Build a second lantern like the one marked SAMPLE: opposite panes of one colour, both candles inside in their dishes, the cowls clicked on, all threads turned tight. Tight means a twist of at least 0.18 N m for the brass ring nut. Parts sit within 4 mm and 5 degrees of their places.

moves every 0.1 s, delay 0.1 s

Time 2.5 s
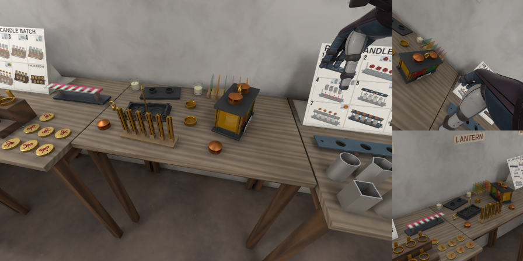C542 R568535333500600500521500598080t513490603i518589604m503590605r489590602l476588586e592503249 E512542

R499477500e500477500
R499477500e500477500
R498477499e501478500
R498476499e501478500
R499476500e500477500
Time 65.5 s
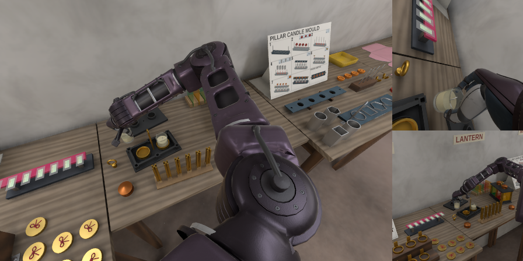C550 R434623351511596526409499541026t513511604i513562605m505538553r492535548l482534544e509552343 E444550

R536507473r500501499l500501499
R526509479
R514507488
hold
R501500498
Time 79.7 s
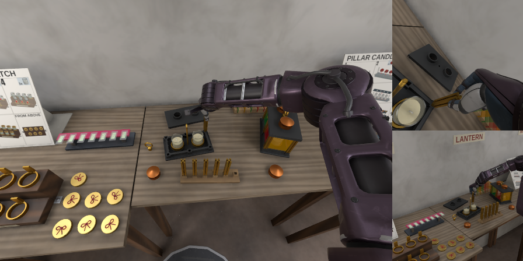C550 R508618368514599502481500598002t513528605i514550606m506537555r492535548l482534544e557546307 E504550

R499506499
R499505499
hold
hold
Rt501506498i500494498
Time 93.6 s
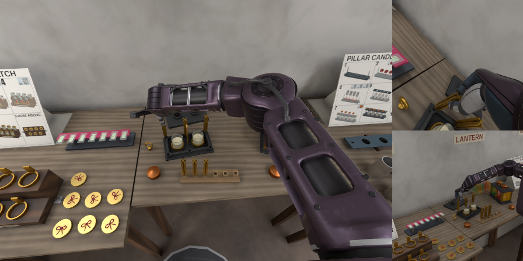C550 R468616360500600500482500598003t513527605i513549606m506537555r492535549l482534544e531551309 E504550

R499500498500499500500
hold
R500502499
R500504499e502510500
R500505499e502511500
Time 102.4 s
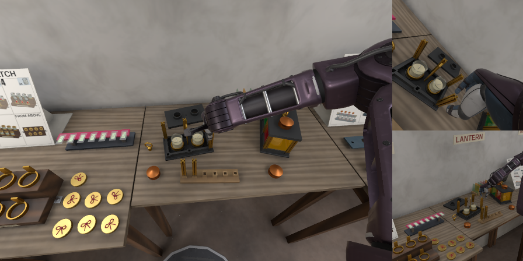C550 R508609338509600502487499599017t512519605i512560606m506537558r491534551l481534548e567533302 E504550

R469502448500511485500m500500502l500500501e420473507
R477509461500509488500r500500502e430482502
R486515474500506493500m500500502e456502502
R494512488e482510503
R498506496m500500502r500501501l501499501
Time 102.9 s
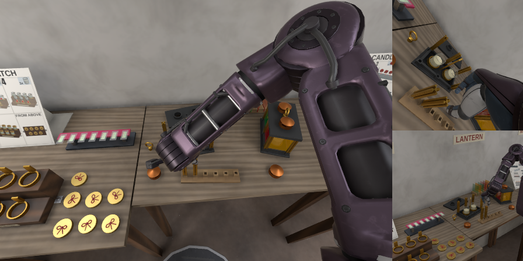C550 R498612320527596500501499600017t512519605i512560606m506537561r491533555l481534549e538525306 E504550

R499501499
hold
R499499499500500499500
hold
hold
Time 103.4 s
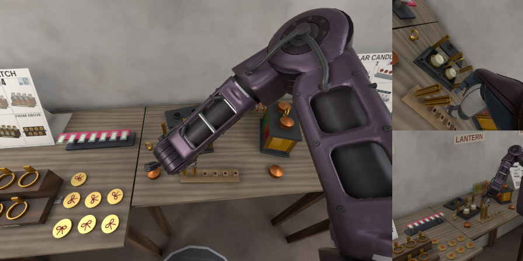C550 R497613319528596500502500600017t512519605i512560606m506537562r491534556l482533550e536527306 E504550

R499507499t500506500i500493500e501510503
R499514499
R500517500t500506500i500493500
R500514500t500505500i501493500
R500508500t500505500i501493500
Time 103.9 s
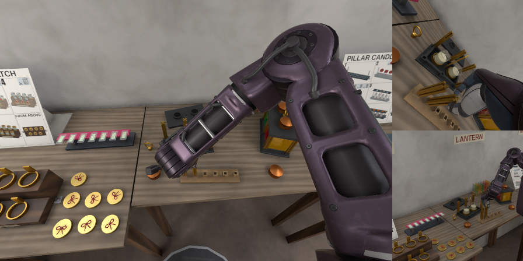C550 R498618319528596499502500600008t512525605i513553606m506537562r491534556l482533550e536532307 E504550

R499503499t500505500i501493500
R499501499t501503499i501496499
Rt501507498i501492497m500500499r500500498l500500499
Rt501509497i501491496m500500497l500500498
R500498499t501511497i501490497r500500497
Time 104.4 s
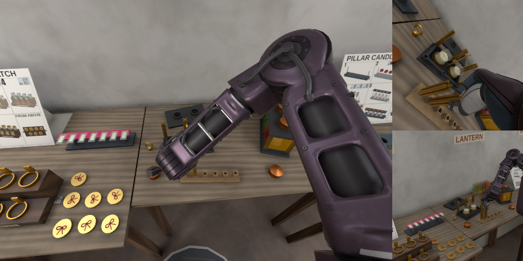C550 R497620319528596500502500600004t512526605i513549606m506537562r491534555l482533549e536533308 E504550

R500488499m500500497l501500498
R499478502500499500500m500500497r500500498l501500498e504481495
R496478516500496500500e502477493
R492485532500492500500m500500497r500500498l500500498e504485495
R489495546501489500500e509502501
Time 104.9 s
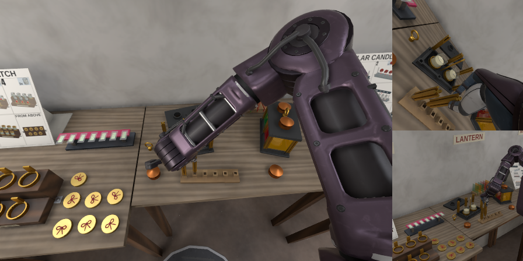C550 R497613323528596501498500600003t512527605i513549606m506537557r492533552l482533546e537528307 E504550

R489503549501488500500e510515505
R491509542501489500500m500501498r500501498l500501499e509521506
R493510532501491500500e508521505
R496506517e506517504
R498502506e504508502
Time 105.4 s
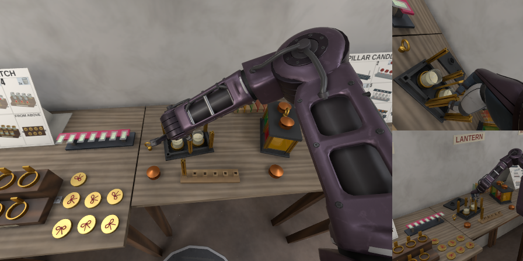C550 R493615343528596506481500598003t512527605i513549606m506538554r492534549l482534545e540533308 E504550

Re501503501
hold
hold
R499498498505501501500
R498496498509501502500
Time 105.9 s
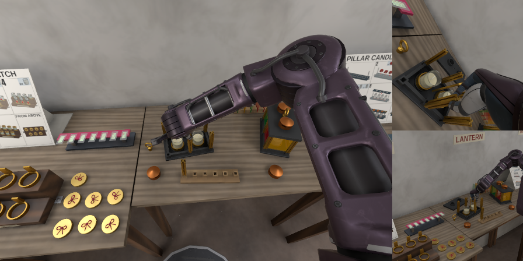C550 R492616344527596507481499598003t512527605i513549606m506538554r492534549l482534545e541535308 E504550

R498496498508501502500
hold
R499499499501500500500
hold
Rt503509498r500501499l500500499
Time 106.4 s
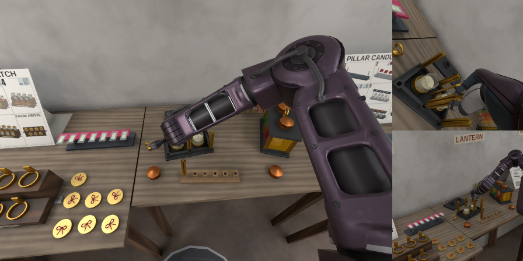C550 R492614344526596515482490598003t512527605i513549606m506538554r492534549l482534545e541535308 E504550

hold
R500500499498500499500
hold
R499500500498500500500t500509497
R499501500
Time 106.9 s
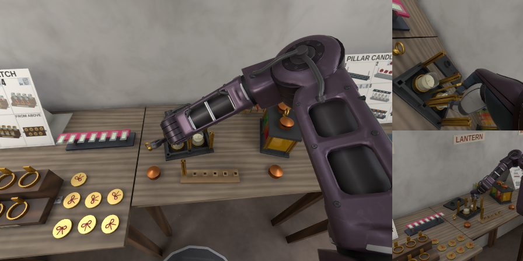C550 R492615344526596513482492598004t514527605i513549606m506538554r492535548l482534544e541535308 E504550

R499503499
R500505499
R500505499
R499499499
hold
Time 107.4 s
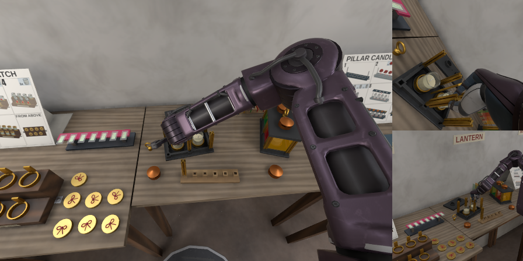C550 R492616344526596512482492598003t513527604i513549606m506538554r492535548l482534544e541537309 E504550

hold
R500500500
hold
hold
R500497499
R500494499
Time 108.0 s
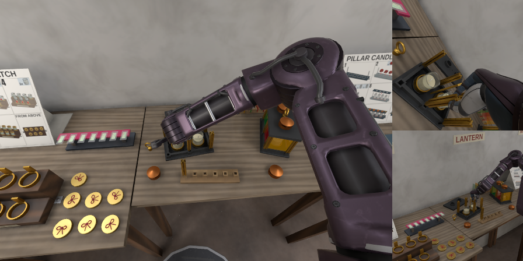C550 R492616344526596512482492598003t513527605i513549606m506538554r492535548l482534544e541536308 E504550

hold
R499497499
hold
hold
R499500499500499499500
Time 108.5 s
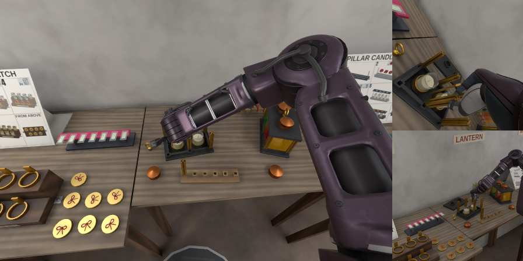C550 R492614344526596512482492598003t513527605i513549606m506538554r492535548l482534544e541535308 E504550

R499500499499496499500
R500501499498496499500
R500503499
R500505499500499500500
R499506499
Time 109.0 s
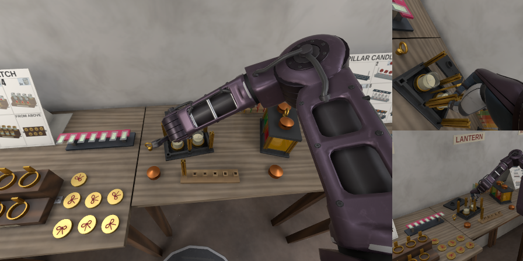C550 R492615344527596511478494597003t513527605i513549606m506538554r492535548l482534544e542535308 E504550

R499505499
R499505499
R499505499
R499506499
R500506499
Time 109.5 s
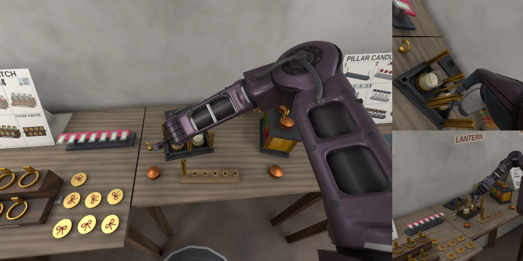C550 R492618344526596512478494597003t513527605i513549606m506538554r492535548l482534544e542538309 E504550

hold
hold
R499500499
Ri502489496
hold
Rt500505499i501494498
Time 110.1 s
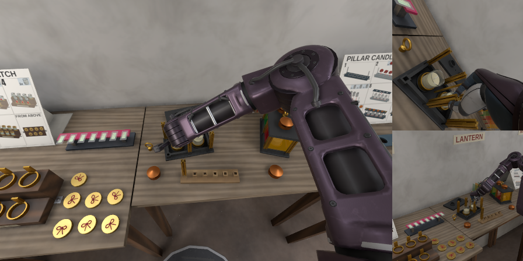C550 R492619344526596512478494597003t513527605i513548606m506538554r492535548l482534544e542539309 E504550

R499499499t500501500i500499500
Rt500498500i500502500
R499498499t500496500i499504500
R500493499t500491500i499511499m500500502r500500501l500500501
R500484499t500490500i499512499r500500503l500499503e502485497
R499479491499503503500t500496499i500508499m500498504r500499503
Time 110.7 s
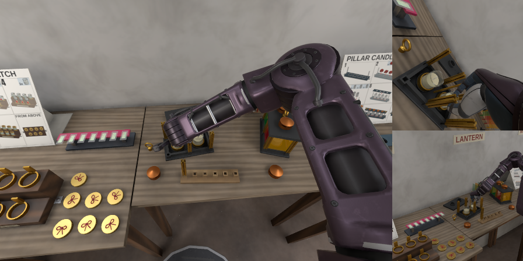C550 R492618344526596512478494597013t513521605i512555606m506538555r492535549l482534544e542538309 E504550

R496481474497507509500i500502500m500499503l501498503
R495485458495512514500t500502500m499500505r500500502l501499502e513493498
R495489449495514516500m499500505r500500502l501499502e506487497
R495496451495513515500m500499503e499488497
R495507462496510511500m500500502r500500502l500500501e492494499
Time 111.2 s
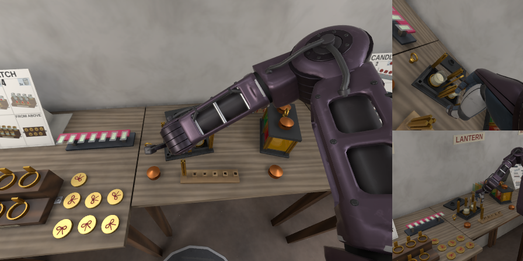C550 R490610327509600504494497600017t513519605i512560606m505536561r492534553l482532548e545532307 E504550

R496513476497506507500l500500501e492500501
Rr500500502e494502501
hold
R500500499l500501501
hold
R499501499t500505500i500494500
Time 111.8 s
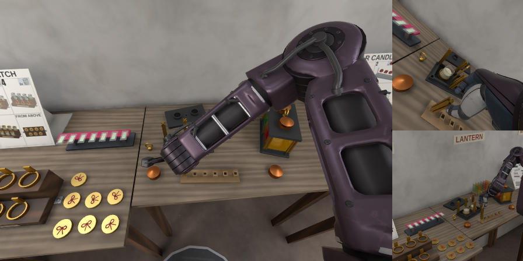C550 R489613319500600500501500600017t513519605i512560606m505536562r492534555l482532550e543531307 E504550

R499507500
R499513500t500505500i500493500
R500516499t500505500i501493500
R499514499t500504500i501493500e495509502
R500509499t500505500i501493500
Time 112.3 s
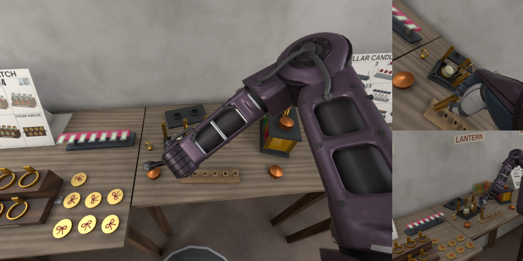C550 R489618319500600500501500600006t513525605i513552606m505537562r492534555l482533550e542534308 E504550

R499504499t500503500i501494500
Rt500505499i500494498m500500499l500500499
Rt501509497i501491496m500500497r500500497l500500498
Ri501492496
R500499500t501512497i502489497m500500497l501500498
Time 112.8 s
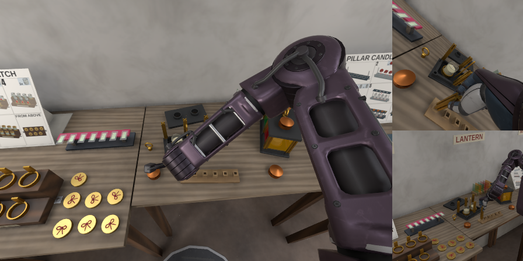C550 R489620319500600500501500600003t513527605i513548606m505537561r492534554l482533549e541536308 E504550

R500489500t501511497m500500497r500500498l501501498
R498478501r500500498
R488478512500497500500
R477484525500493500500m500500497r500500498l500500498
R468494536500489500500
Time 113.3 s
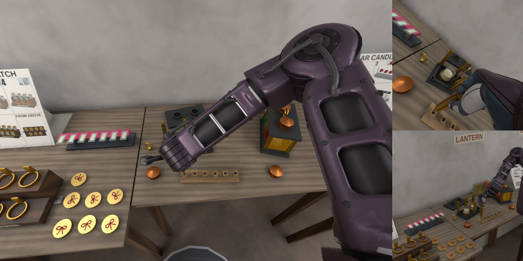C550 R486613322500600500499500600003t513527605i514549607m505537557r492534551l483534547e542531308 E504550

R466502540501488500500e489517504
R470508536501489500500r499501498l500501499e493529506
R477510528501492501500e495529505
R487506515501495501500e497519503
R494502505
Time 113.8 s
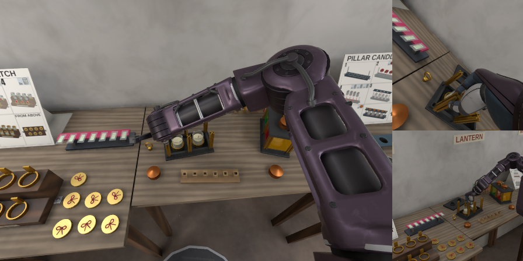C550 R473615339500600500482500598003t513527605i514549607m505537555r491535548l482535544e538539309 E504550

R498500500
hold
hold
R500500499501500500500
R500500499504501501500
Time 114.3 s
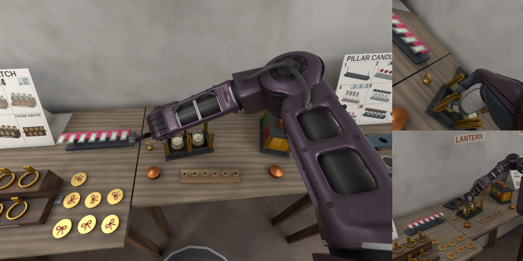C550 R472616339500600501481499598003t513527605i514549607m505537555r491535548l482535544e537541309 E504550

R500499499505502501500
hold
R499500498
R499503499
R500505499
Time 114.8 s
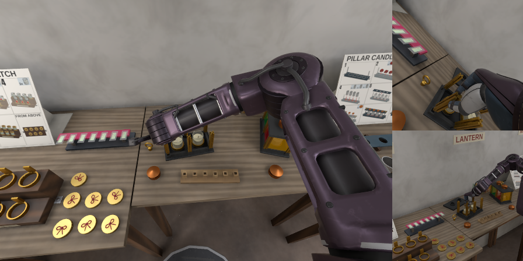C550 R472616339499600505483494598003t513527605i514549607m505537555r491535548l482535544e537542309 E504550

R500506499
R500506499
R499506499
R499506499
R499506499
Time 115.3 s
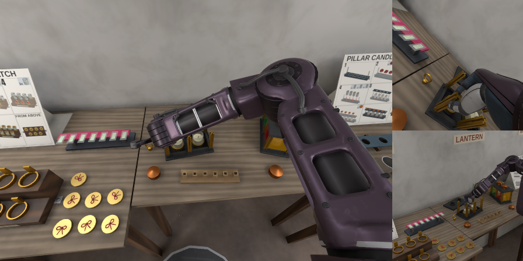C550 R472619339499600505483495598003t513527605i514549607m505537555r491535548l482535544e537544310 E504550

R500506499
R500504499
hold
hold
R499500500t501507498i501492497
Rt500502499i500498499
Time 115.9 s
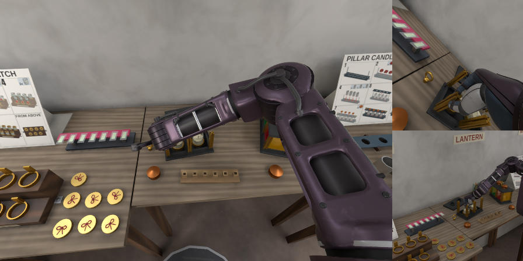C550 R472621339499600506483494598003t513527605i514549607m505537555r491535548l482535544e537546310 E504550

R499499500t500499500i500501500
R500496499t500497500i500504500
R500488499t500495500i499506500
R500480499t500489500i499512499m500500504r500499502l500500501e502485499
R499483499t500494500i499508499r501498503l501498503e501486499
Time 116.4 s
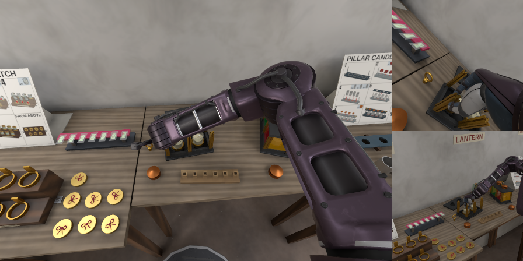C550 R472619339499600505483495598007t512524605i513552606m505537555r491535548l482535544e537545310 E504550

Rt500498500i500504499m500500503r500499505e499492499
Rm500500502l500499502
Rt500502500i500499500m500500502r500501503l500500501
Rr500500502l500500501
R500494499m500500502r500500502l500500501
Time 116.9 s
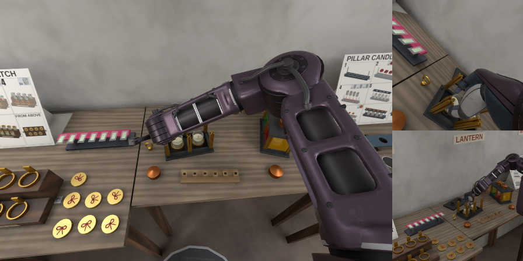C550 R472615339499600505483494598016t513519605i513559605m505537559r492534553l482533548e537541309 E504550

R500485499m500500502l500500501
R500477499l500500501
R499475499l500500501
R499480499m500500501
R499489500l501500501
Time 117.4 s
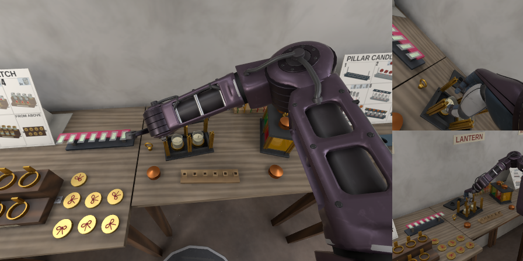C550 R472608339499600506483494598015t513520605i513559606m505536562r492534555l482533549e539537309 E504550

hold
hold
hold
hold
B500495506
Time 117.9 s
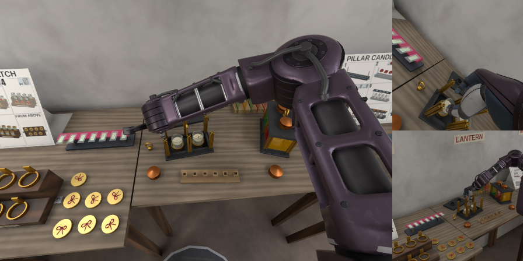C550 R472605340499600505483495598015t513520605i513559606m505536562r492534555l482533550e539535308 E504550

B501487517
B502477531
R503499499 B503467542
B504459553
B505452562
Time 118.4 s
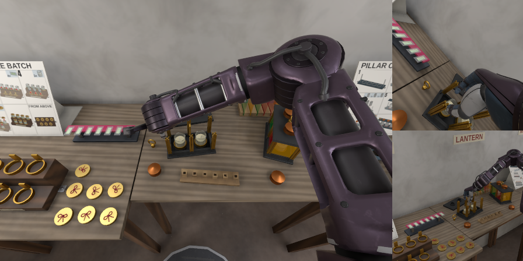C550 R472605340499600505483495598015t513520605i513559606m505536562r492534555l482533550e539535308 E504550

B506447569
B507443575
B508441578
B508440579
B507440579
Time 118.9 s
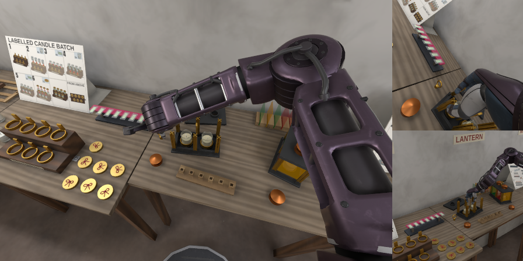C550 R472605340499600506483494598015t513520605i513559606m505536562r492534555l482533550e539535307 E504550

B507444574
B506448569
B505453562
B504458554
B503467543
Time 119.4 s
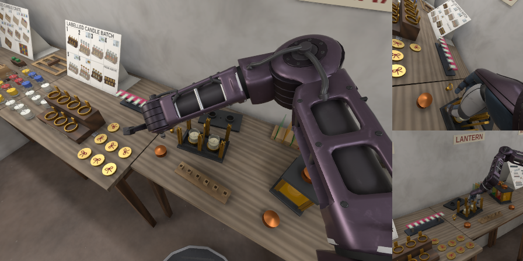C550 R472605340499600505483494598015t513520605i513559606m505536562r492534555l482533550e538535307 E504550

B502476531
B501486519
hold
hold
hold
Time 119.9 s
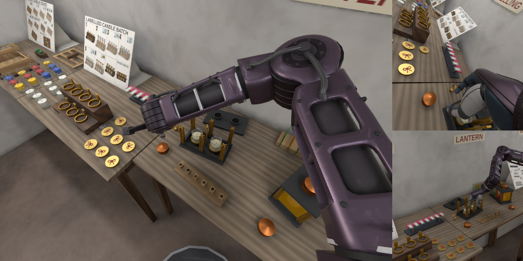C550 R472605340499600505483495598015t513520605i513559606m505536562r492534555l482533550e538535308 E504550

hold
hold
R514500501500498500500t500502500i500498500
R529501504500495500500t500506499i500494499m500500499r500500499l500500499
R545501507500492500500t500505500i500495500m500501500r500500501l500500501
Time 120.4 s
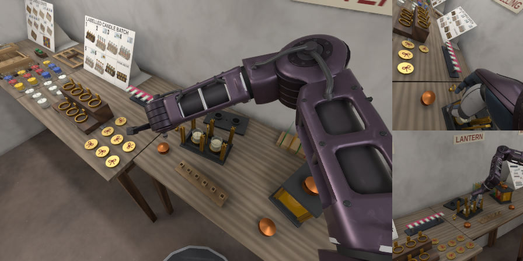C550 R475605340499600505481495598014t513521605i513558606m505536562r492534555l482533550e541535308 E504550

R554501508499491500500t500504499i500496499r500500499l500499500e554495490
R559501509499491499500t500501500i500499500m500500501r500500501l500500501e556494485
R559501509499491499500t500503499i500496499m500499500r500500499l500500499e555495481
R558501509499491499500t500498500i500502500r500500501l500501500e552496478
R558501509499491500500t500503499i500497499m500500499r500500499l500500499e548495475
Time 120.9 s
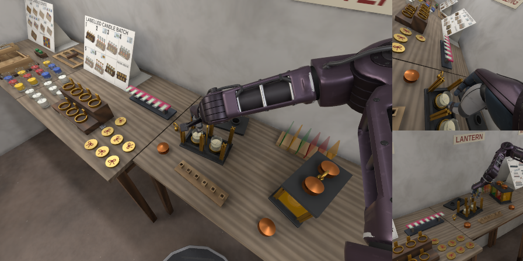C550 R502606344499600504467496594006t513526604i513552605m505536562r492534555l482533550e566533303 E504550

R559500509500490500500t500498501i500502501m500501500r500500501l500500501e546500473
R559500509500490500500t500504500i500496500m500500499r500500499l500500499e545508471
R559500510499489499500t501505499i501495499m500500497r500500497l501500498e542515471
R559500510499489499500t500499500i500501500m500500501r500501500l501500500e538520471
R558499510500489499500r500500501l500500501e531517473
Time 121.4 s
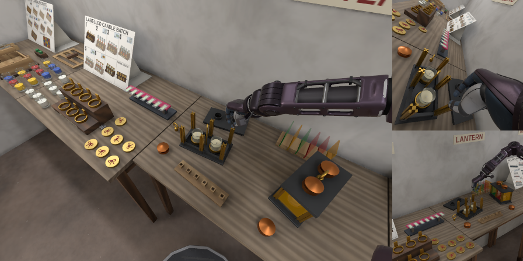C550 R532607349498600502451497587001t513529604i514549604m505536560r492534554l482533548e589535289 E504550

R559500509500489499500m500500502e525517476
R558500509499489499500e519516480
R558501509499489499500
R557505509500488499500
R558510509500488499500
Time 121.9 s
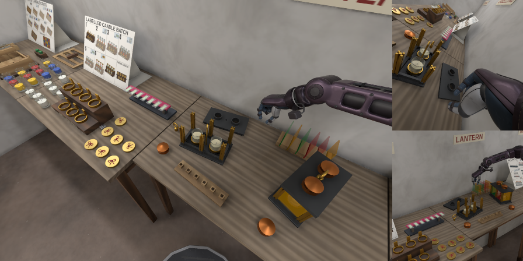C550 R561607354499600501436499577007t513525604i513554605m506537562r492534555l482533550e601544278 E504550

R556517509500489499500
R551522508500492499500
R541523507500494499500
R531520505500495499500
R517512502
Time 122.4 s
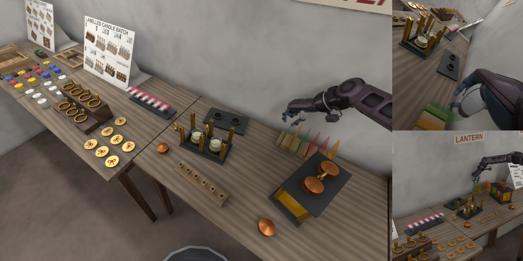C550 R586616358499600500426499567007t513525604i513554605m506537562r492534555l482533550e599556280 E504550

R506505500
hold
hold
hold
hold
R499498500
